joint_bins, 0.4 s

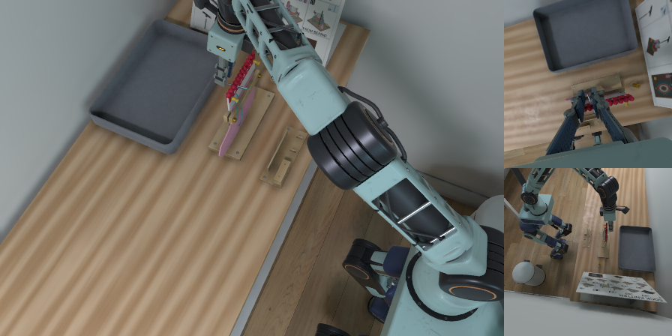R joints -12 42 -58 71 43 75 135, 618 -198 1000, 20 0 -98, 2 -100 1, 16. Torso joints 254. Base. Camera 262 346 1825, 22 -39 -89, -90 -44 -3

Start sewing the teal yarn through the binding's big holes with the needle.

107 102 110 166 118 122 115 50 128 128 128 128
